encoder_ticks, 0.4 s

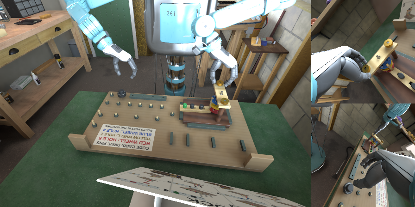R joints 71 62 -79 104 103 -55 -48, 436 -222 940, 0 0 -100, 18 98 0, 52, tips 15 13 124, 24 80 125, 7 80 125. L joints 95 23 -108 98 70 -106 153, 475 183 950, 0 0 -100, -21 -98 0, 30, tips 15 -24 124, 24 -69 125, 7 -69 125. Torso joints 344. Base. Camera 1029 8 1306, -74 -12 -66, -14 99 -3
2854,2750,1153,3233,3219,1427,1504,52,15,13,124,24,80,125,7,80,125,3128,2307,823,3159,2850,844,3794,30,15,-24,124,24,-69,125,7,-69,125,344,0,0,2048

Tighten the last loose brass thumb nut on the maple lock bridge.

2854,2750,1153,3234,3219,1427,1504,52,15,12,124,24,80,125,7,80,125,3129,2309,821,3164,2845,847,3788,19,15,-29,124,24,-62,125,7,-62,125,344,0,0,2048
